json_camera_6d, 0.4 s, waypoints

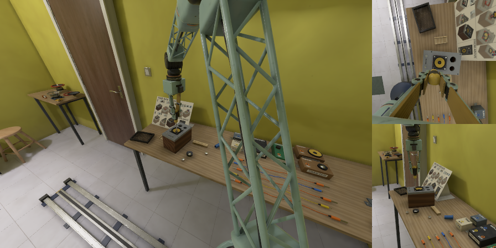R -70 -66 869, 0 84 54, 65 -41 64, 31. Base. Head -24 32. Camera 722, 0 -84 -54
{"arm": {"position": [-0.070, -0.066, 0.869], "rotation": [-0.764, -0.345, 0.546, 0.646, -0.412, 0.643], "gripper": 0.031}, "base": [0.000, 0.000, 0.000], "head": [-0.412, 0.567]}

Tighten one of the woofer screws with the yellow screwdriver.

{"arm": {"position": [-0.069, -0.064, 0.871], "rotation": [-0.213, -0.523, 0.825, 0.977, -0.115, 0.179], "gripper": 0.022}, "base": [0.000, 0.000, 0.000], "head": [-0.412, 0.567]}
